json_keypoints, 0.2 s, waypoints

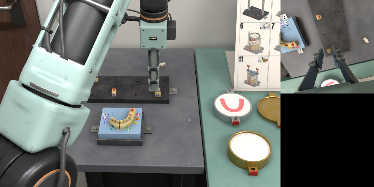R 556 -34 70, 0 0 -100, 98 21 0, 28. Base. Camera -218 -236 701, 73 23 -65, 27 -96 -3
{"arm": {"points": [556.7, -34.2, 190.0, 532.8, -38.9, 70.1, 579.7, -28.7, 69.9]}, "base": [0.0, 0.0, 0.000]}

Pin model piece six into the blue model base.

{"arm": {"points": [561.1, -35.5, 182.1, 538.5, -40.7, 61.9, 585.4, -30.4, 62.2]}, "base": [0.6, 0.0, 0.000]}
